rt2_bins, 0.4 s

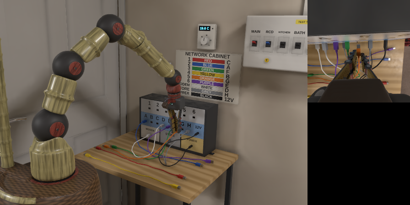R 665 -203 139, 18 -1 -98, -8 -100 0, 13. Camera -710 -880 678, 83 49 -25, 51 -86 1

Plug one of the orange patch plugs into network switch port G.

0 129 127 128 130 129 130 255
